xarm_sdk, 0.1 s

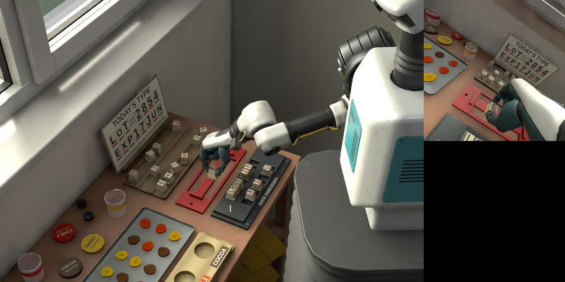R 314 -385 88, 7 11 -99, 90 -43 2, 5, tips 15 33 124, 16 63 125, 7 44 63, -10 42 56, -22 42 51. Base. Camera 333 821 1275, -1 -74 -67, -100 2 -1
arm.set_servo_cartesian([313.5, -385.3, 87.7, 179.0, -7.7, 64.5])
arm.set_gripper_position(48)
arm.move_thumb(15.4, 33.3, 123.9)
arm.move_index(15.8, 63.2, 124.9)
arm.move_middle(6.6, 44.3, 63.4)
arm.move_ring(-10.0, 41.7, 56.3)
arm.move_little(-21.8, 41.7, 51.3)
base.move(0.0, 0.0, 0.0)

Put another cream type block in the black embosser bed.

arm.set_servo_cartesian([268.2, -354.5, 87.4, 179.5, -7.5, 62.5])
arm.set_gripper_position(0)
arm.move_thumb(16.3, 45.9, 119.8)
arm.move_index(17.6, 50.4, 120.9)
arm.move_middle(6.6, 44.3, 62.5)
arm.move_ring(-10.1, 41.8, 56.3)
arm.move_little(-21.4, 41.6, 51.2)
